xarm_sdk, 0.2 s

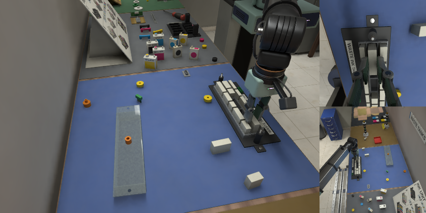R 709 -420 58, 0 0 -100, 0 -100 0, 15. Base. Camera 1093 -734 480, -74 11 -66, 17 98 -2
arm.set_servo_cartesian([709.0, -420.1, 58.0, -179.9, 0.0, 0.2])
arm.set_gripper_position(130)
base.move(0.0, 0.0, 0.0)

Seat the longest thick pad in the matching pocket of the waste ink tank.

arm.set_servo_cartesian([708.7, -420.1, 54.7, -179.8, 0.1, 0.2])
arm.set_gripper_position(229)
base.move(-0.3, 0.0, 0.0)
